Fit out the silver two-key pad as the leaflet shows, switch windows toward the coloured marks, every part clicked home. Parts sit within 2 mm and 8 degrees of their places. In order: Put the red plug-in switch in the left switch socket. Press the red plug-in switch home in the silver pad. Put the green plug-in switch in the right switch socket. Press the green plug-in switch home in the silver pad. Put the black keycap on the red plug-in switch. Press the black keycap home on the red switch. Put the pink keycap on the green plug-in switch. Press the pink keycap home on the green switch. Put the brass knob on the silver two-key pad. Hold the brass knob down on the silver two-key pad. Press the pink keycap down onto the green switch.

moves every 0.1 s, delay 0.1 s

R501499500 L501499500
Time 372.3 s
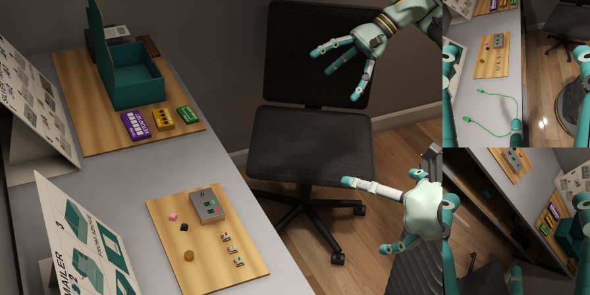C539 R569693560428564473443468576142t500418647i571541647m429541647e644684630 L569677430459556572576476561142t500582647i571459647m429459647e615703358

B504499505
B514495518
B528490535
B540486551
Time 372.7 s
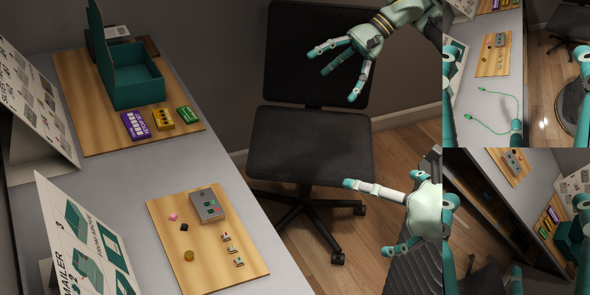C539 R562692555429564470440468573142t500418647i571541647m429541647e632684630 L568676426456555570573477564142t500582647i571459647m429459647e616703357

B549485561
B552484565
B550484562
L505498498 B542486554
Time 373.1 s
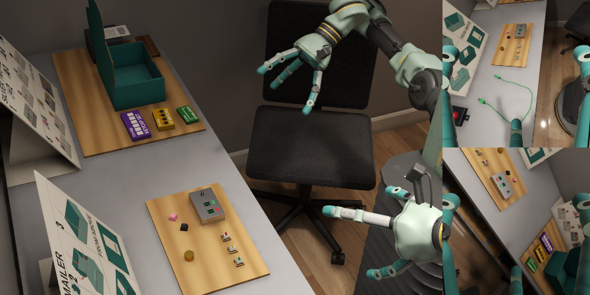C539 R528694539437565458428469561142t500418647i571541647m429541647e587684624 L556677413445556562561476576142t500582647i571459647m429459647e619703353

B531490540
B517495522
hold
hold
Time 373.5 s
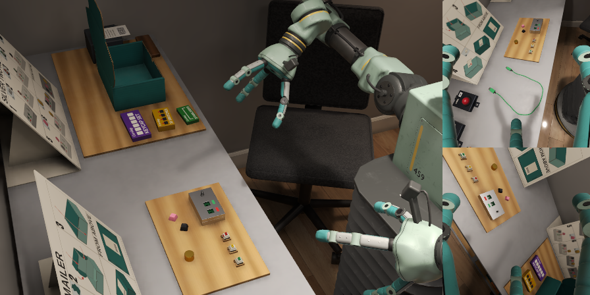C539 R516693529440565453423469556142t500418647i571541647m429541647e568684619 L554677405440556557555476580142t500582647i571459647m429459647e621703350

hold
R499500501
hold
hold
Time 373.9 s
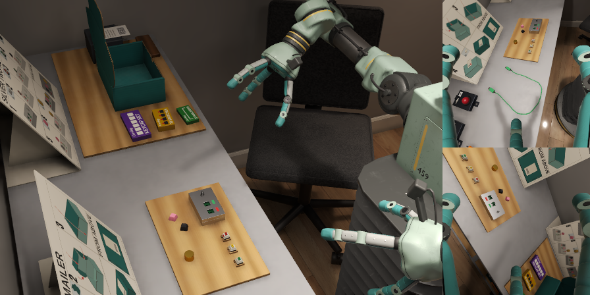C539 R517693529439564453423468556142t500418647i571541647m429541647e568684619 L555677406440556557555476580142t500582647i571459647m429459647e621703351

hold
hold
hold
L501499500
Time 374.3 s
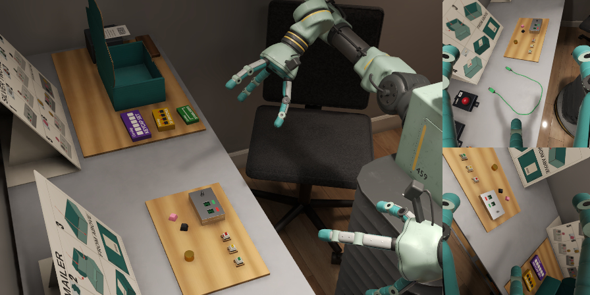C539 R517693529439564453423468556142t500418647i571541647m429541647e568684619 L555677406440556557555476580142t500582647i571459647m429459647e621703351

hold
hold
hold
hold
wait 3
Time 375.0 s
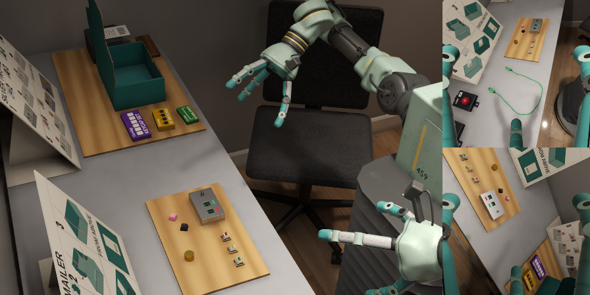C539 R517693529439564453423468556142t500418647i571541647m429541647e568684619 L554677406440556557555476580142t500582647i571459647m429459647e620703351

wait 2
Re504493501
Re508488502
Re511485503
Re512484503
Re514481503
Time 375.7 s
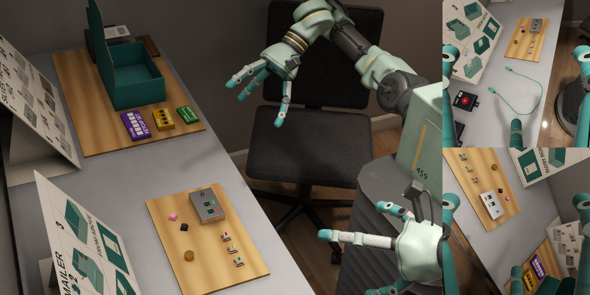C539 R517693529439564453423468556142t500418647i571541647m429541647e571680620 L555677406440556557555476580142t500582647i571459647m429459647e620703351

R501500501499500500500t500505500i496498500m504498500e514482502
R501506498496497498500t500512500i490494500m510494500e507500502
R500513494493495496500t500511500i490494500m510494500e503513504
R499520488491493494500t500509499i491495499m509495499
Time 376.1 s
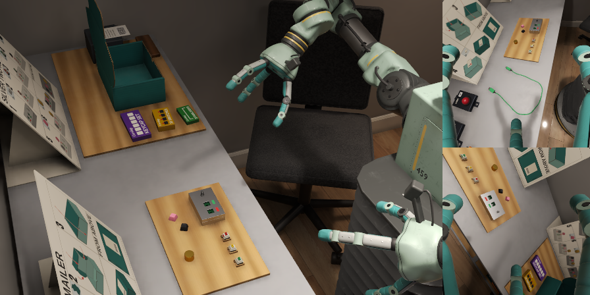C539 R517694529441564451422471555131t500427647i564537647m436537647e575678621 L555677406440556557555476580142t500582647i571459647m429459647e621703351

R498525484491494493500t500506500i491495500m509495500
R498528479492495491500t500505500i490494500m510494500
R497529475495496490500t500506500i490494500m510494500
R496529472498497489500t500507500i490494500m510494500e448557478
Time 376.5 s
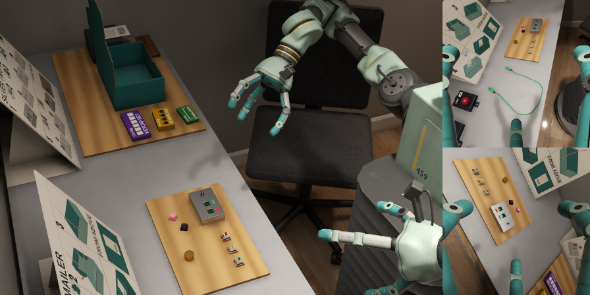C539 R516703523451563440416484552108t500435647i552530647m448530647e569686620 L555677406440556557555476580142t500582647i571459647m429459647e620703351

R495529472500498489500t500508500i490494500m510494500e445560468
R494528472502499489500t500508500i490494499m510494499
R494528471505500489500t500508500i490494495m510494495
R494527471507501489500t500508500i490494491m510494491
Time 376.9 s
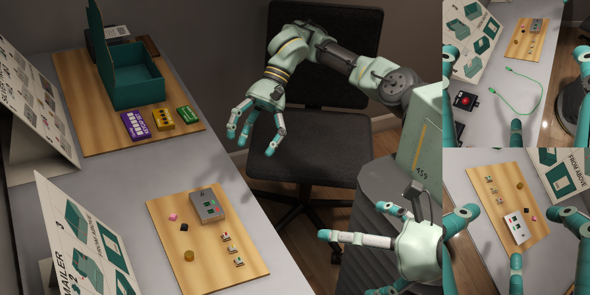C539 R514714513462569439413496550083t500445647i540523646m460523646e551704608 L554677406440556557555476580142t500582647i571459647m429459647e621703351

R494526472508501489500t500509500i488493487m512493487
R494525474509502490500t500511496i490494491m510494491
R493523477510502490500t500512492i490495495m510495495
R493521479511502491500t500512488i491495498m509495498
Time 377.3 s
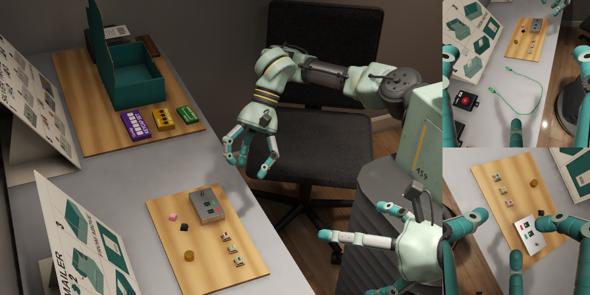C539 R512724503471579447414502551053t500457645i526515634m474515634e538710594 L554677406440556557555476580142t500582647i571459647m429459647e621703351

R493520481511502491500t500512490i494497499m506497499
R494519482512502491500t500510494i495497500m505497500
R494519483512502492500t500507497
R494518484512502492500t500505499
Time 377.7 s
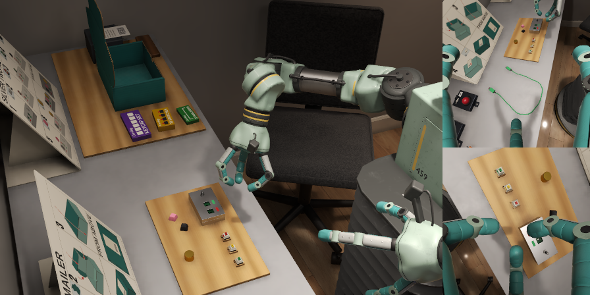C539 R509732496480589459416505554032t500472633i519511633m481511633e530710581 L555677406440556557555476580142t500582647i571459647m429459647e621703351

R494518486512502493500t500505500
R493517487512502493500t500505500
R493517487512502493500t500504499i498499498m502499498
R493517488512503493500t500502500i500500499m500500499
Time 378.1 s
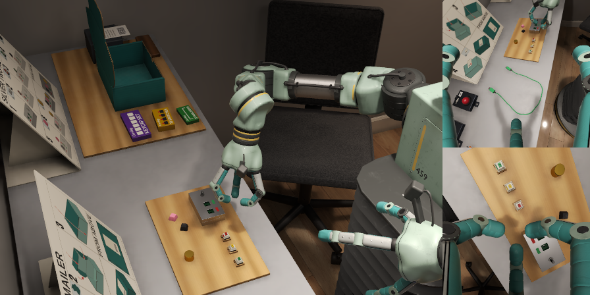C539 R507739492487596473417505556026t500478633i517510633m483510633e524708571 L555677405440556557555476580142t500582647i571459647m429459647e621703351

R493517488513503493500t500501500
R493518489513503494500i501501501
R493517490513502494500m499500501
R493517491511502495500
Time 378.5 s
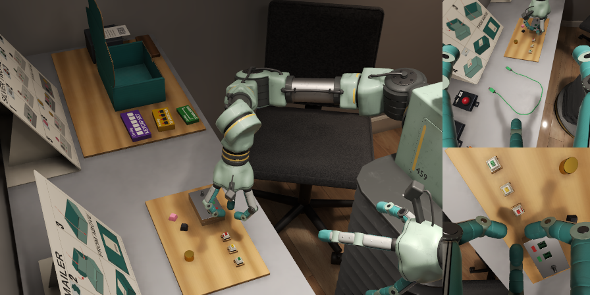C539 R504746488495599489420503559025t500479633i517510632m483510632e520705559 L555677405440556557555476580142t500582647i571459647m429459647e621703351

R494514493510502496500
hold
R499503499
hold
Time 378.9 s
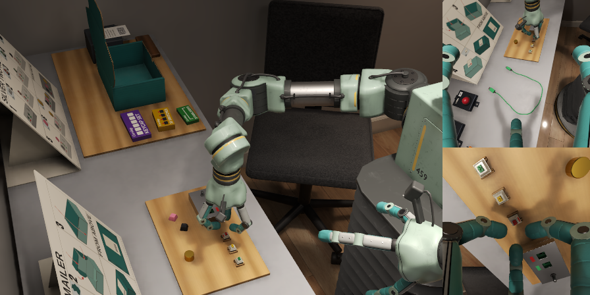C539 R502751486500600500421500561025t500479633i518510633m482510633e518704553 L555677405440556557555476580142t500582647i571459647m429459647e621703351

R501499501500500500500
hold
R501500500
R501505500500501500500
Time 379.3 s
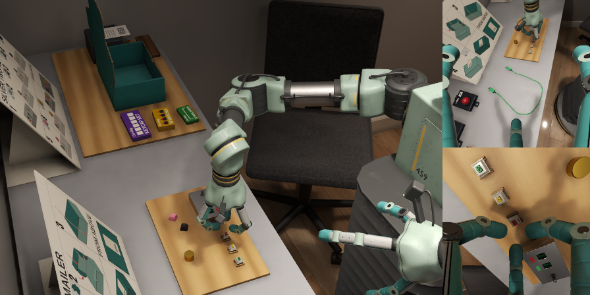C539 R502751486500600500421500561025t500479633i518510633m482510633e518704553 L555677405440556557555476580142t500582647i571459647m429459647e621703351

R502511499500502500500
R502515499
R502516500e502516497
R501513501
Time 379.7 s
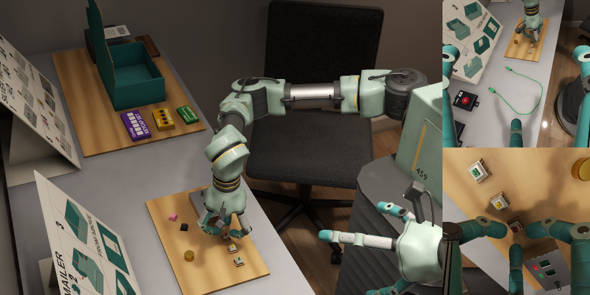C539 R502756485500600500422500563025t500479633i518510633m482510633e519708552 L555677405440556557555476580142t500582647i571459647m429459647e621703351

R501511501
hold
hold
hold
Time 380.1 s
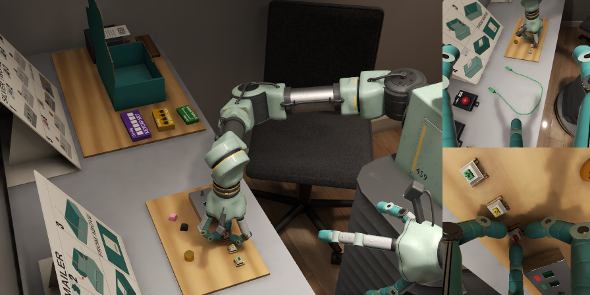C539 R503759485500600500422500563025t500479633i518510633m482510633e519710552 L555677405440556557555476580142t500582647i571459647m429459647e621703351

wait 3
R501498502
hold
hold
R501498501
hold
hold
Rt500505500i496497500m505498500
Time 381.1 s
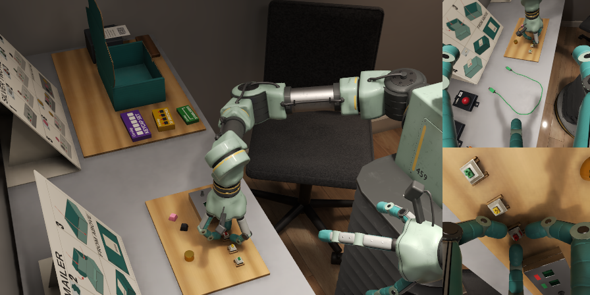C539 R503758485500600500422500563025t500479633i518510633m482510633e519710553 L555677405440556557555476580142t500582647i571459647m429459647e621703351

R501499500
Rt500505500i495497500m505497500
Rt500504500i495497500m505497500
Rt500504500i495497500m505497500
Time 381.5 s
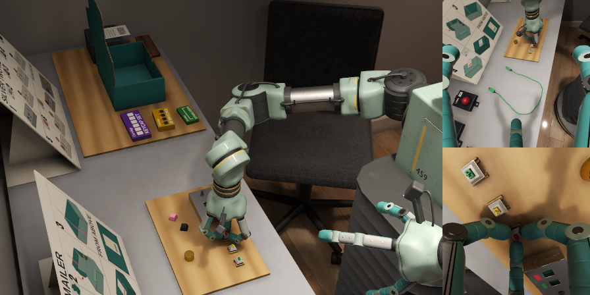C539 R503758485500600500422500563013t500485633i513507633m487507633e519710553 L555677405440556557555476580142t500582647i571459647m429459647e621703351

Rt500504500i495497499m505497499
Rt500501499i497498497m503498497
Rt500501498i496498496m504498496
R501499501500502500500
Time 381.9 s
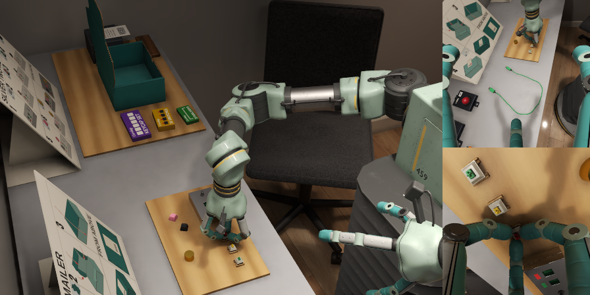C539 R503758485500600500422500563013t500485633i512507634m488507634e519710553 L555677405440556557555476580142t500582647i571459647m429459647e621703351

R500494502500506500500
R500489503500511500500
R498486504500521500500e499491503
R498486506499530500500e499492503
